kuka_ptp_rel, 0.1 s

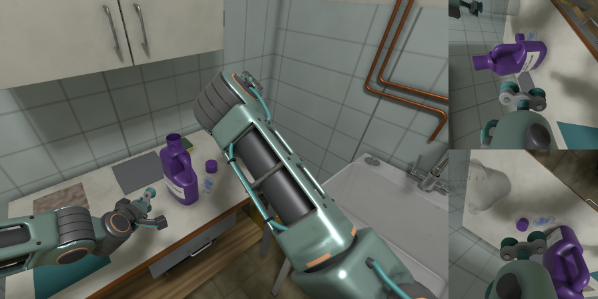R joints 116 -1 -56 71 -54 -20 -35, 663 -477 230, 30 -11 -95, -72 63 -29, 40. L joints 110 4 54 101 13 34 29, 591 -128 205, 64 -59 -49, -16 52 -84, 40. Torso joints 757. Camera 120 -52 713, 64 -48 -61, -60 -80 0

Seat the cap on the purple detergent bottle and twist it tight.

R: PTP_REL {A1 -3.68, A2 1.37, A3 0.94, A4 -6.36, A5 1.86, A6 0.14, A7 -1.21}
L: PTP_REL {A1 -5.24, A2 -2.91, A3 -4.02, A4 -4.54, A5 -12.39, A6 3.32, A7 -5.00}
